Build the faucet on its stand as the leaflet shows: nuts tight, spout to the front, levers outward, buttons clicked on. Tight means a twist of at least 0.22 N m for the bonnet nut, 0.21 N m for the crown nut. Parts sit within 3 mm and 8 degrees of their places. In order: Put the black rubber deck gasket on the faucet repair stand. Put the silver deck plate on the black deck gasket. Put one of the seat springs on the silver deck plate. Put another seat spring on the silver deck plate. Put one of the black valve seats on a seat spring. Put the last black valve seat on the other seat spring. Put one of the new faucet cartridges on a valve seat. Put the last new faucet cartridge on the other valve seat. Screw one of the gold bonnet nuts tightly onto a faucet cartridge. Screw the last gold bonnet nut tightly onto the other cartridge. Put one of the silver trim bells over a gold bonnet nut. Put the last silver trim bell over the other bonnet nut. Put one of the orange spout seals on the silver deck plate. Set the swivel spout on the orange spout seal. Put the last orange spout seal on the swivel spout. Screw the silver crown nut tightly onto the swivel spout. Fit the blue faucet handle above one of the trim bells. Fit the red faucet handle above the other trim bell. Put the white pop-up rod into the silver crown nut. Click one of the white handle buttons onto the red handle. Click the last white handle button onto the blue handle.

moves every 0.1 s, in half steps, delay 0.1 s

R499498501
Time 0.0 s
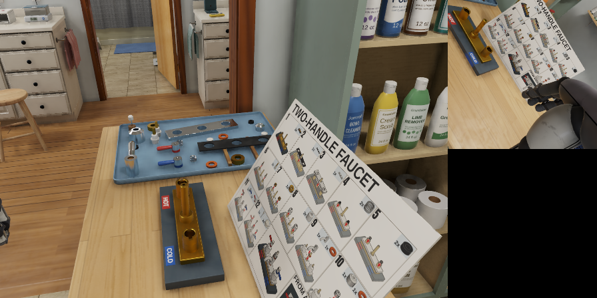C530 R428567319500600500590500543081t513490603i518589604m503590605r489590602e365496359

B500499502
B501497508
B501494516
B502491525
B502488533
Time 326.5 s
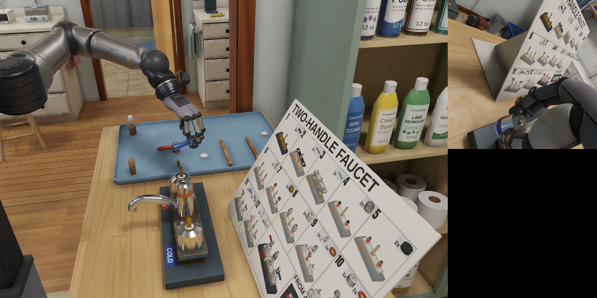C530 R483605439509599492574488434016t512524604i520553605m506553605r492535548e401549496

R527476372496440498500e641492456
R525470364496430498500e666520438
R515464353494422497500e684520408
R503460343495416494500
R488460338495416494500
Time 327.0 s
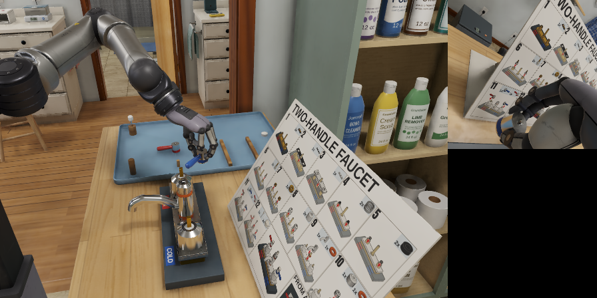C530 R488600414511599495595488469016t512524604i520553605m506553605r491536547e432549483

R474462337495416494500
R466484347494420497500
R464512360496426498500
R468540394499444499500
R476558432500464500500
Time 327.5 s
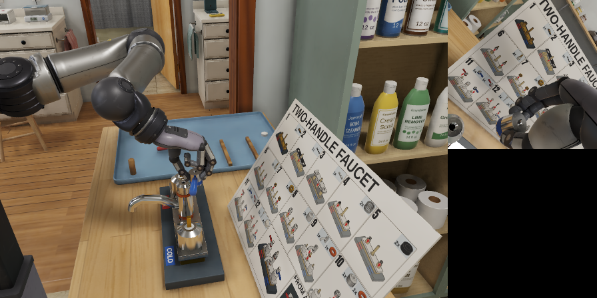C530 R485597385515599499597486521016t512524604i520553605m506553605r491536547e459559447

R485552468
R492534491
hold
hold
hold
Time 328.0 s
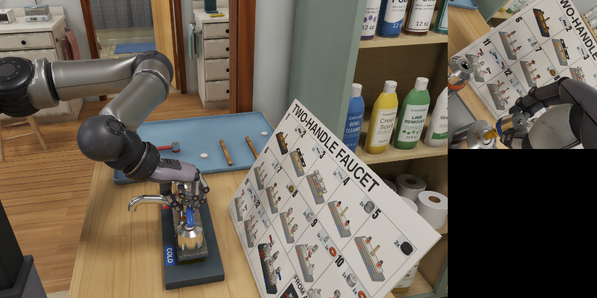C530 R483604379515599501594486532016t512524604i520553605m506553605r491536547e460563441

hold
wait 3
R497498506
hold
hold
hold
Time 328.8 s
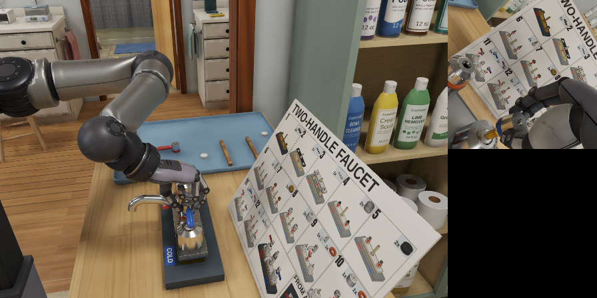C530 R483605379515599501594486532016t512524604i520553605m506553605r491536547e460562441

hold
R496500498498502504500
R497504497497504508500
R497506497497504508500
R499510499
R497510500
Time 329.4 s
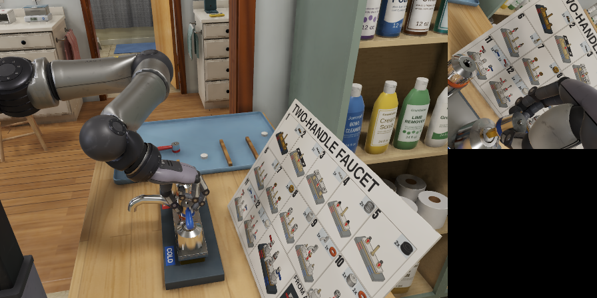C530 R483606378511599500595490531016t512524604i520553605m506553605r491536547e460562442

R499512501
R497516503
R497522503
R497524503
R497524503
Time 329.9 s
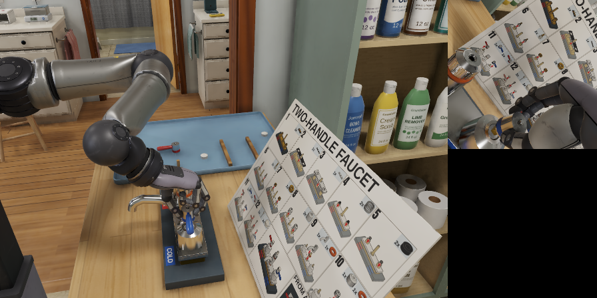C530 R483609378511599500595490530016t512524604i520553605m506553605r491536547e460562442

R497516500
hold
hold
hold
hold
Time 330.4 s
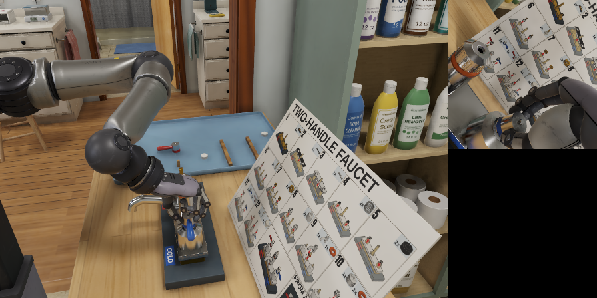C530 R483612378511599499595490530016t512524604i520553605m506553605r491536547e460563441

Rt501508498i499496499m499496499
R497498503500502500500t500499500i500499500m500499500
Rt500498500i500501500m500501500
R497494503t500497500i500503500m501503500
R496472501t500497500i500504500m500504500
R497442506500498500500t500493500i500508500m500509500r500499502
R493408525501490501500i500507500r501498505
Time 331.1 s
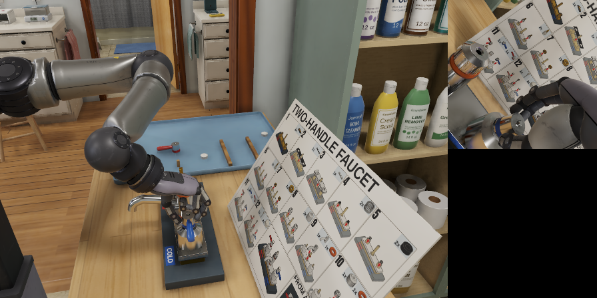C530 R483609378510599500595490530026t512520604i520558605m506559606r491536547e460562442

R489394550503480503500r501498506
R481420593508466506500r501499505
R476462628511454509500t501499500i500501500r500500504
R473504652514444512500e465456589
R471530661515440513500e452430593
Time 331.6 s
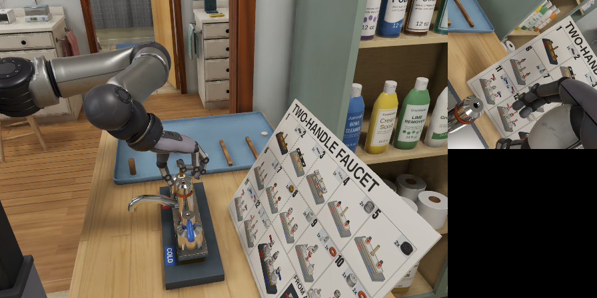C530 R480597395506600505587492549036t513515604i520563605m506564606r492534554e457558452

R471542664515440516500r500500501e439406585
R468544664513440515500e427384572
R468544664512440516500e422382557
R468542664509438516500e424404547
R471542664508438517500e431434546
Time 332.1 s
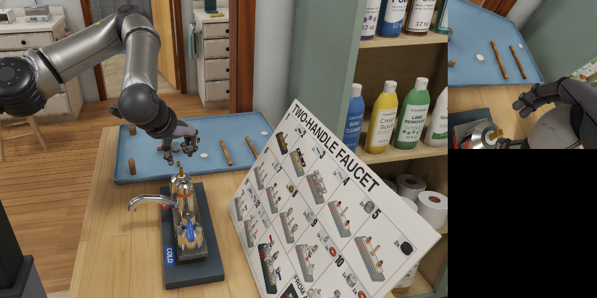C530 R474606426491599514562495578036t513515604i520564605m506564606r492534555e444539466

R472544666505440517500e437460547
R472546666505440517500e443478547
R471546667503440519500e450488543
R470546666503440519500e457498539
R470546666502442520500e464508538
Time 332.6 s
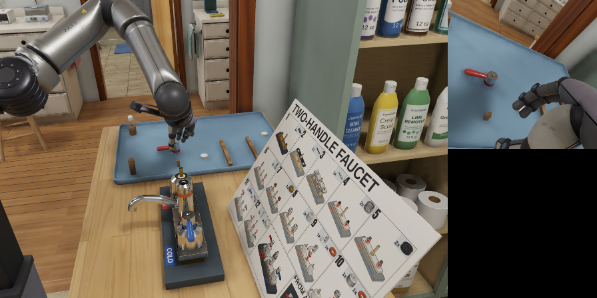C530 R468614458475596509527498596036t513515604i520564605m506564606r492534555e433533474

R471548661501444518500
R472550650499448517500
R478554615498460513500
R485556573
R493542536500488503500
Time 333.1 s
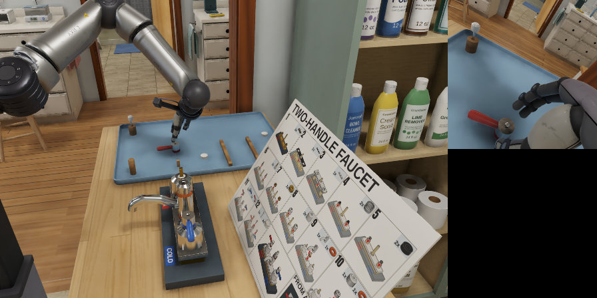C530 R463625483463593498496500600036t513515604i520564605m506564606r492534555e430537479

R497524514
hold
hold
hold
hold
hold
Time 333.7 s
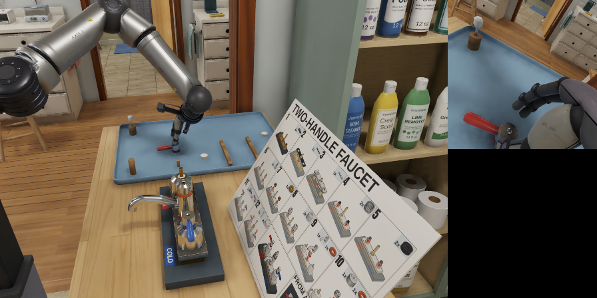C530 R463628485463593498494500600036t513515604i520564605m506564606r492534555e431539479

R499500499
R499500496
hold
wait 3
R499510499
R499522499500498500500
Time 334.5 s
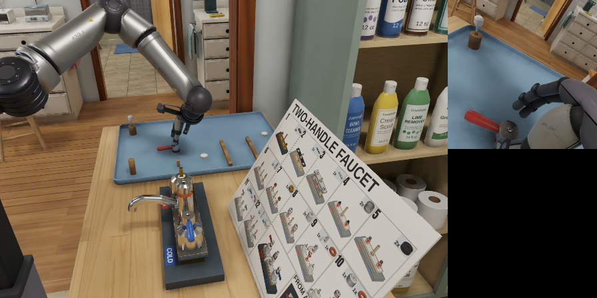C530 R463628485463593498494500600036t513515604i520564605m506564606r492534555e432539479

R499532499
R499534499e514524501
R499524499
hold
R497504500
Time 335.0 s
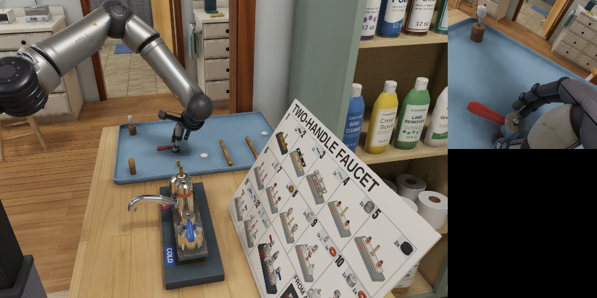C530 R463633484463593498493500600036t513515604i520564605m506564606r492534555e434542479

hold
hold
Rt500504500i500495500m499495500
Rt500505500m499494500
Ri500495500m500494500
Rt500504500i500495500m500494500
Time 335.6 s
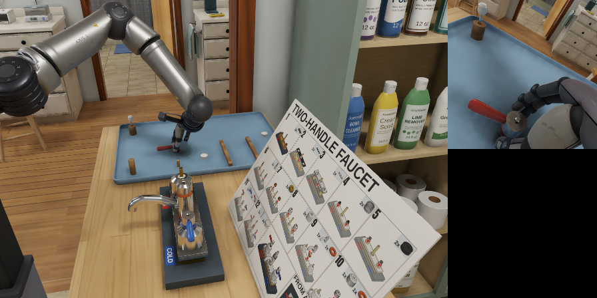C530 R463634484463593497493500600028t513518604i520559605m505560606r492534555e434543479

Rt500504500i500495500m500494500
Rt500504500i500494500m500494500
Rt500504500i500494500
Rt500504500i500496500m500499499
Rt500504499i499498499m500496498
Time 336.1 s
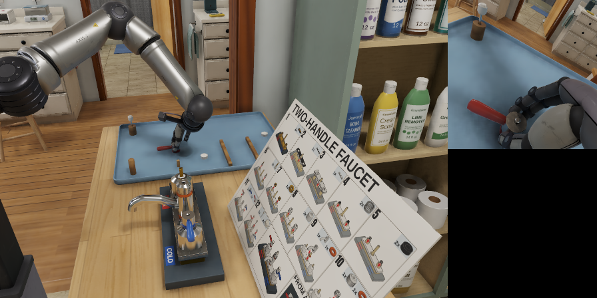C530 R463634485463593497493500600018t513522605i521553606m505554606r492534555e434543479

Rt500510497i498495498m500493497r500500498
R499496499t501512497i498494498m500492497
R499486499t501511497i499494498r500500497
R499468496
R499442490500506500500r500500498
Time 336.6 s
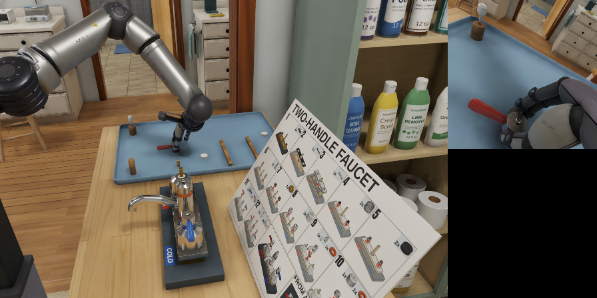C530 R463632484463593497493500600016t513524604i520552605m506554606r492534552e433542479

R501420477500514500500r500500498
R507418451501534501500e479458492
R511430420500554503500r500500498
R515446397500568503500r500500498
R517454385500576503500t500513496i499494498m499492497
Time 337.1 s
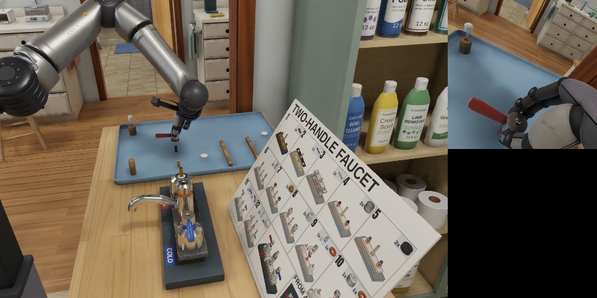C530 R465619475463593506516500599016t513524604i520552605m506553606r492534550e430534477

R518456381501580501500t501515495m499491496r500501498
R517458379501582501500t501516495i499493498e522490474
R516458380501582501500
R516458380501580501500r500501499
R514458382503580503500
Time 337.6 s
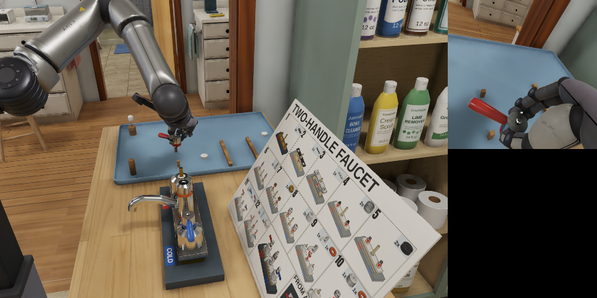C530 R469611453470592525564500577015t513524604i520552605m505553605r492535548e434532472

R514458382501580501500
R514458382501582501500
R514458382501580501500
R512458386501578501500
R512466394501574501500
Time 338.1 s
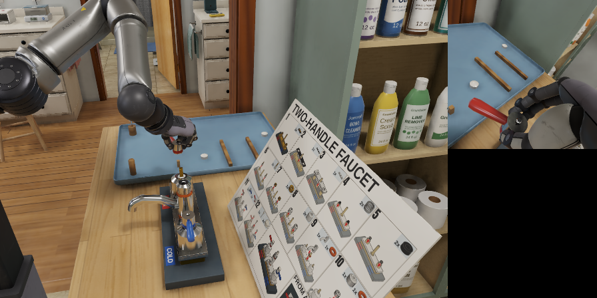C530 R473604431486591539594500534015t513524604i520552605m505553605r492536547e440532467

R508490417501558501500e526518479
R505516444500540500500e526520481
R501524469500522500500
hold
Rt500513496i499495498m500492497
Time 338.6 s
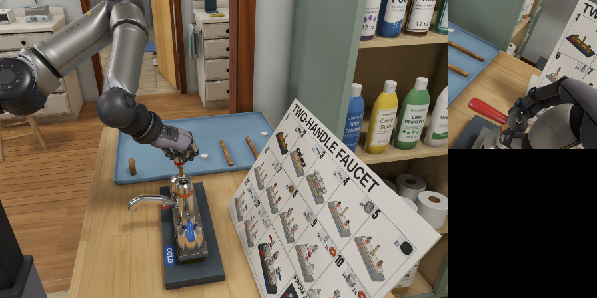C530 R475605420497591542600501507015t513524604i520552605m505553605r492536547e444535463

Rt499510497i499496499m500494498
hold
hold
hold
hold
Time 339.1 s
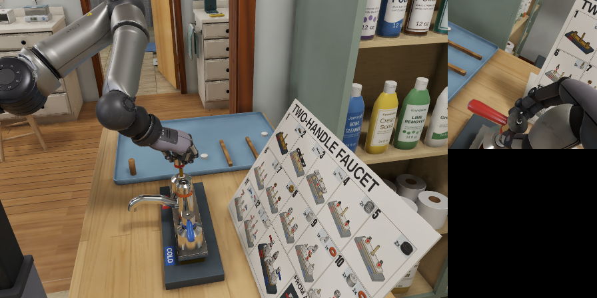C530 R475605419497591542600501506016t512524604i520552605m505553606r492536547e444535463

R497498503
hold
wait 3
R498500504494502500500
R500504506490504498500
R500506506490504498500t501511497
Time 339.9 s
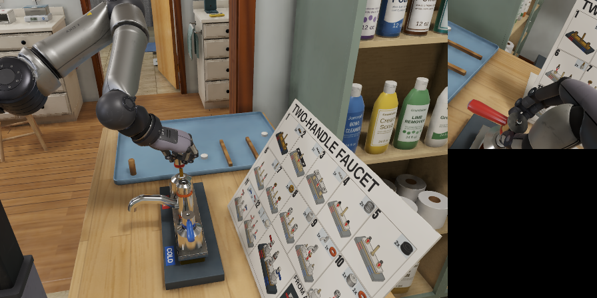C530 R475605420497592540600501505016t512524604i520552605m505553606r492536547e443535464

R498508504493504498500
R499510501
R497514500
R497518500
R497522500
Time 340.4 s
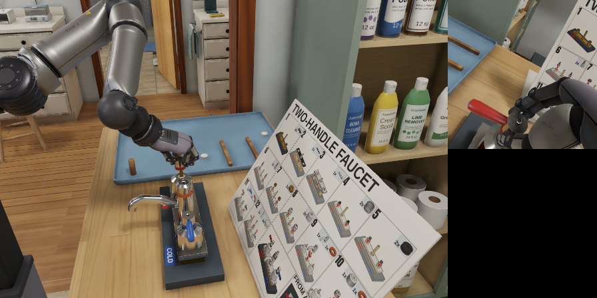C530 R475608420499593537600500504016t512524604i520552605m505553606r492536547e443535465

R497526500
R497524500
R497516500
Rt501511497m500493497
hold
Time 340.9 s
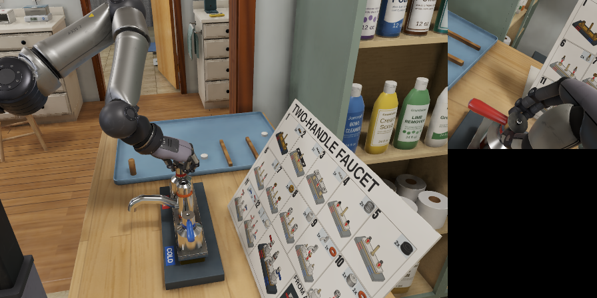C530 R475612420499593537600500504016t513524604i520552605m505554606r492536547e444536464

hold
Rm499493498
hold
Rt501508498i500497499m500495499
Rt500503499i500499499m500498499
Rt500499500i500501500m501501500
Rt500498500i500502500m500502499
R497498503500502500500t500497500i500503500m500503499
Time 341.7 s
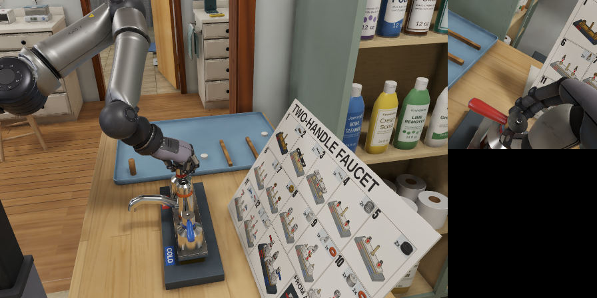C530 R475612420498593537600500504019t513522604i520554605m505555606r492536547e444536464

R497486503500500500500t500496500i500504500m500504500
R499472501t500494500i500508500m500507500r500499504
R497460500t500496500
R497458500m500503500r500499505
R497468500r500499505
